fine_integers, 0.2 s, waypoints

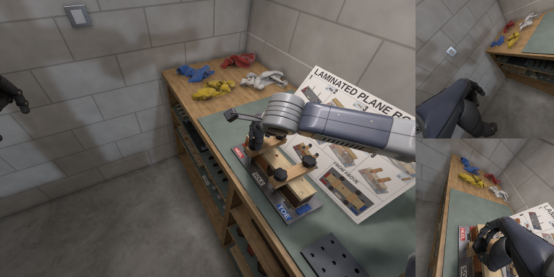R 530 -152 142, 1 0 -100, 99 -16 1, 22, tips 10 27 123, 30 64 125, 7 63 124, -10 43 56, -22 42 51. L 402 381 342, 0 0 -100, -100 0 0, 44, tips 15 -6 124, 15 -87 125, 6 -44 74, -10 -40 66, -21 -39 59. Base. Head 0 46. Camera 114 -1 593, 69 0 -72, 0 -100 0
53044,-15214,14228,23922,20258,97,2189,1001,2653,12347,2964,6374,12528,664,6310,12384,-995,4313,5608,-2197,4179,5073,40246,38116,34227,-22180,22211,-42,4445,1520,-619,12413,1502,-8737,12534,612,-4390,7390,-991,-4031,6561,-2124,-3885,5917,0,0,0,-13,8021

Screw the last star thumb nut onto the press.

53041,-14753,14261,25027,18886,80,579,2960,6954,10144,1949,3668,11285,556,4724,11660,-1012,4297,5595,-2162,4181,5063,40222,38130,34196,-22181,22210,-54,4449,1519,-616,12409,1493,-8742,12580,613,-4391,7400,-997,-4036,6540,-2092,-3887,5917,-14,-6,-3,-16,8022
